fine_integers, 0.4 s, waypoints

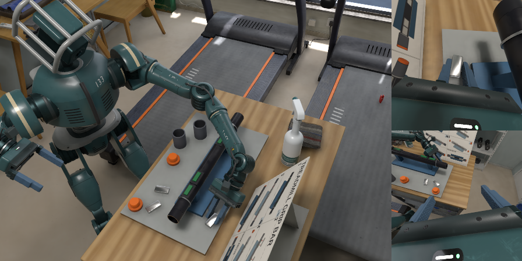R 367 -231 295, 70 46 -55, 68 -66 32, 110. L 648 134 29, 13 -73 -67, -98 -17 0, 26. Base. Camera 1138 -219 1082, -58 38 -72, 60 80 -7
36749,-23102,29546,-23752,-12476,-14474,11000,64823,13412,2878,18943,-15908,8494,2557,0,0,0

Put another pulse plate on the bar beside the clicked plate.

36752,-23098,29543,-23751,-12475,-14472,11000,64428,15297,4277,18984,-15876,8512,1499,2,-3,-3
